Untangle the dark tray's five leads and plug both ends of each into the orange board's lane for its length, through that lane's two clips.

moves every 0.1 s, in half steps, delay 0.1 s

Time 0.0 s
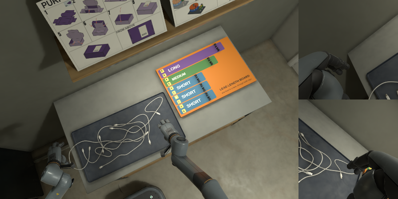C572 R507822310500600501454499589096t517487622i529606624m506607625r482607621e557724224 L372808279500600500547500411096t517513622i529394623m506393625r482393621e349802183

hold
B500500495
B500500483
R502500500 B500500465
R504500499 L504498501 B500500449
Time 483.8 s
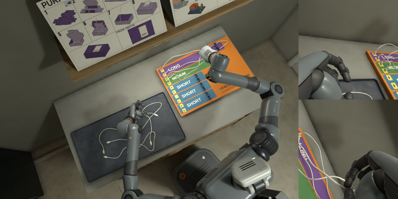C572 R566801413529592526431501573000t517536608i524551609m506544566r487542558e646796357 L474844350572564527548483414009t518472607i526436609m506456574r487460567e466805226

R547566536492498508500t501506497m500501499r500501499
R543564535492500508500t501507497i500493495
R540564532492500508500t501506498i500494496m500501498r500501499
R536566531492500508500m500500499r500500499
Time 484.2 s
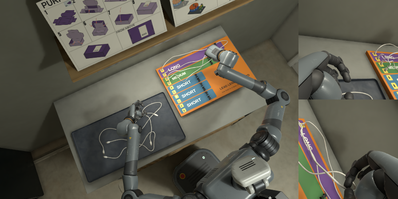C572 R577816421522595521430501571000t517536607i524551609m506545565r486543557e654803350 L474844350572564527548483414009t518472607i526436609m506456574r487460567e466805226

R533568533492500508500t500505498i499495497
R533568533492500508500t500503499i500496498m500499501r500499500
R533568533492500508500m500499502r500499501
R534564531492500508500r500499502
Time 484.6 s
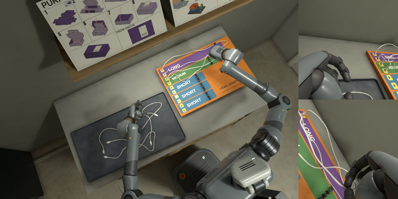C572 R585831428516598514429501571000t517536608i524551609m506545564r486543557e658809346 L474844350572564527548483414009t518472607i526436609m506456574r487460567e466805226

R528556527494502507500t501504498i500495497
R522544522497502505500t501505498
R512526511497500503500m500501499r500501499
Rt500504498m500501500
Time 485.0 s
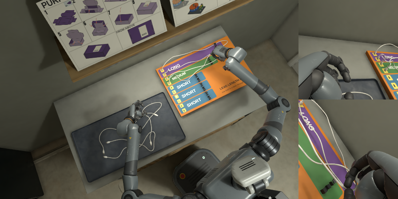C572 R591843434510599510430500571000t517536608i524551609m506544565r487542558e658812344 L474844350572564527548483414009t518472607i526436609m506456574r487460567e466805226

Rm500500501r500500501
R500498498
Ri500496497
R502500500500502500500
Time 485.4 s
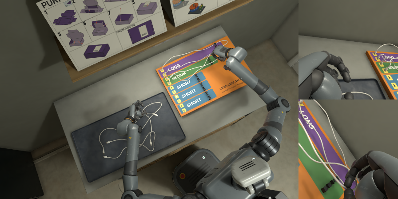C572 R591844434510599509430500571000t517536608i524551609m506544566r487542559e658812343 L474844350572564527548483414009t518472607i526436609m506456574r487460567e466805226

R503510507497510503500
R505524514494520507500
R508536520494530509500
R509542523493538511500
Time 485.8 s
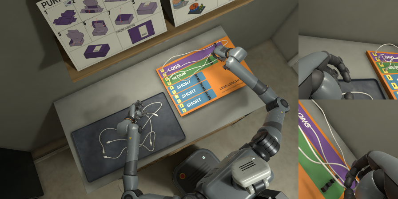C572 R592847435508600506436500577000t517536607i524551609m506544566r487542559e657814343 L474844350572564527548483414009t518472607i526436609m506456574r487460567e466805226

R509540521493536511500
R508536518494532509500
R505534515497526505500
R503532513500522502500
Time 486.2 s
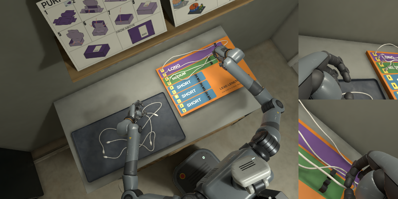C572 R594856440501600499458501591000t517536607i524551609m506544566r487542559e652819343 L474844350572564527548483414009t518472607i526436609m506456574r487460567e466805226

R502530511502520500500
R500526508502518500500
R501516506
hold
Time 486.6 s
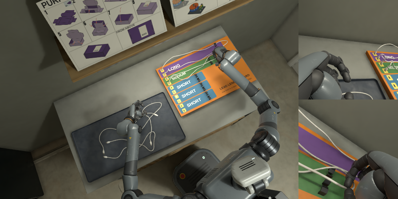C572 R594862442500600499473501596000t517536607i524551609m506544566r487542559e649822343 L474844350572564527548483414009t518472607i526436609m506456574r487460567e466805226

hold
hold
hold
R500500498502500492500
R500502498504502484500
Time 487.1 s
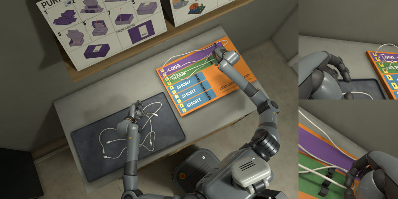C572 R594863442501600500473500596000t517536607i524551609m506544566r487542559e648822343 L474844350572564527548483414009t518472607i526436609m506456574r487460567e466805226

R499502498505500479500
R499506498506500473500
R498512500508500473500
R497518497508500475500
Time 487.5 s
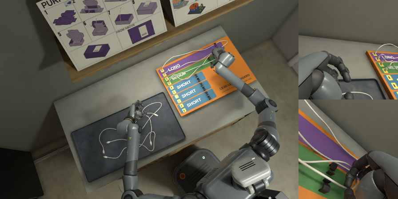C572 R595864442518598504474501597000t517536607i524551609m506544566r487542559e646822344 L474844350572564527548483414009t518472607i526436609m506456574r487460567e466805226

R497516497505500479500
R498512500504500484500
R499508504
R499504504
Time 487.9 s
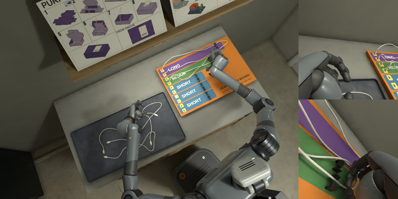C572 R595867442532595507474501597000t517536607i524551609m506544566r487542559e643822345 L474844350572564527548483414009t518472607i526436609m506456574r487460567e466805226

R500502498
R501502494
hold
R502502499i500495497
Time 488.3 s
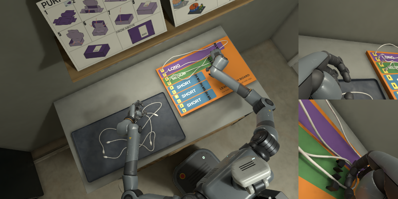C572 R595868442532595508474501597000t517536607i524551609m506544566r487542559e643822345 L474844350572564527548483414009t518472607i526436609m506456574r487460567e466805226

Ri500496498r500500499
Ri500495498
R502502499t501505498i500494497m500500499
R503502495t501506498m500500498r500500499
R504502491i500493496r500501499
R505502487t501507497
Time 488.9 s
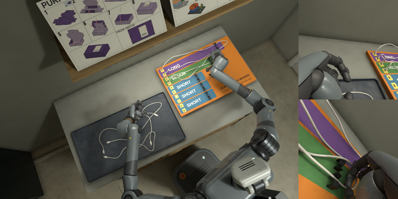C572 R595868441531595508474501597000t517536607i524551609m506544565r487542558e644822345 L474844350572564527548483414009t518472607i526436609m506456574r487460567e466805226

R505502487t501507497i500492495r500501499
Rt501505498i500496497m500500502r500499501
Rt500500499i500503499m500500506r500498506
R500502498t500497500i501508500r500499507
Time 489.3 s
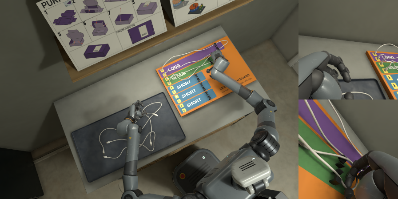C572 R595868439532595508474501597000t518536607i524551609m506544565r487542558e645823344 L474844350572564527548483414009t518472607i526436609m506456574r487460567e466805226

R500502498i501509500m500500506r500499506
Rt500496501i501508501m500500505r500499505
Rt500499501i501506501m500500505r500499503
Ri501505501m500500503
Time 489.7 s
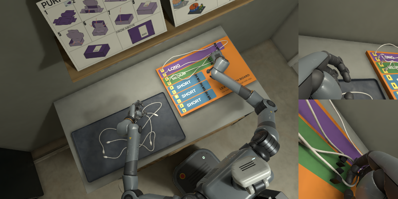C572 R596868439532595507474501597002t517533608i525559608m506544573r487540566e646823343 L474844350572564527548483414009t518472607i526436609m506456574r487460567e466805226

hold
hold
hold
R501484502t500497499i501505501
R501466502 L500500500
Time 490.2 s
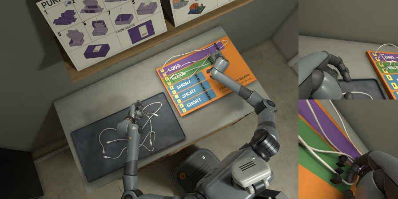C572 R595868439532595507474501597003t517533608i525561608m506544575r487540567e646823343 L474844350572564527548483414009t518472607i526436609m506456574r487460567e466805226

R501456502i500503501
R504456499500496502500e515480508
R505450497495488513500i500499501
R507442497488478524500
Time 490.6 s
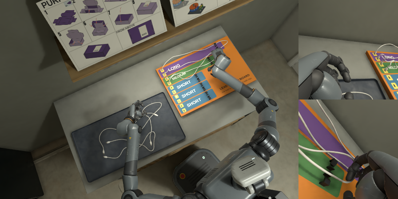C572 R596859439531595508473501596008t517531607i526566610m506544575r487540567e647820345 L474844350572564527548483414009t518472607i526436609m506456574r487460567e466805226

R509434496484472531500i500498500
R509432496486470532500i500498499
R507444497489476528500i500498499
R505460497491484520500i500498499
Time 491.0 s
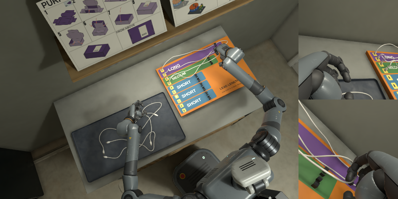C572 R596846438509600503454502589008t517530607i526564610m506544575r487540567e655815344 L474844350572564527548483414009t518472607i526436609m506456574r487460567e466805226

R502480499496490509500
R500494500
Ri500499500
hold
